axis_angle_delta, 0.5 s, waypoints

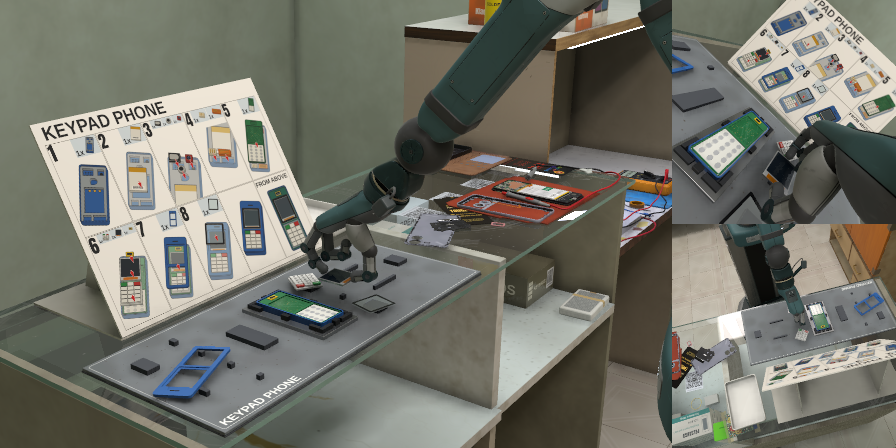R 600 -18 36, 1 3 -100, 99 -11 1, 24, tips 17 20 107, 17 73 108, 6 44 67. Camera 74 1033 534, 43 -84 -33, -89 -45 -1

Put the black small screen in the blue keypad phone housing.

position: 4.0 6.9 -0.8; rotation: 0.00 -0.03 1.00 6.7; gripper: 0.9; thumb: 0.0 0.3 0.0; index: 0.1 -0.4 -0.1; middle: 0.0 0.1 -0.3
